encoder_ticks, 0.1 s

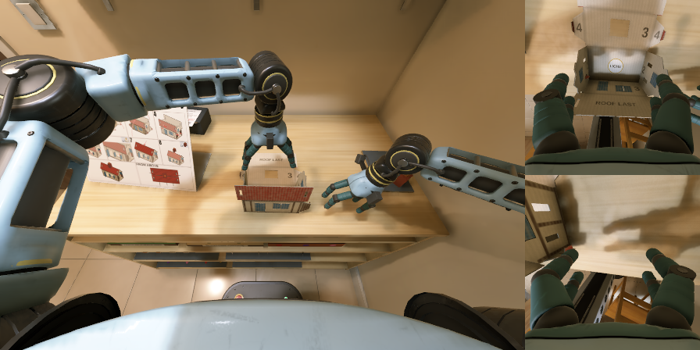R joints 93 79 -105 127 -87 70 -43, 371 -245 77, 0 24 -97, -2 -97 -24, 90, tips 19 -53 131, 19 53 131, -19 54 131, -19 -53 131. L joints 105 13 -98 89 -75 85 -14, 446 -18 184, -1 -2 -100, 4 -100 2, 112, tips 19 66 131, 19 -66 131, -19 -66 131, -19 66 131. Torso joints 664. Base. Head 0 54. Camera 127 -2 555, 59 0 -81, 0 -100 0
3105,2951,851,3492,1053,2840,1559,90,19,-53,131,19,53,131,-19,54,131,-19,-53,131,3243,2201,934,3061,1198,3014,1894,112,19,66,131,19,-66,131,-19,-66,131,-19,66,131,664,0,0,2048,2048,2661

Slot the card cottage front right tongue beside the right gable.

3105,2950,852,3493,1053,2840,1560,91,19,-54,131,19,53,131,-19,53,132,-19,-53,131,3237,2155,934,3026,1194,3020,1865,112,19,66,131,19,-66,131,-19,-67,131,-19,66,131,664,0,0,2048,2047,2661
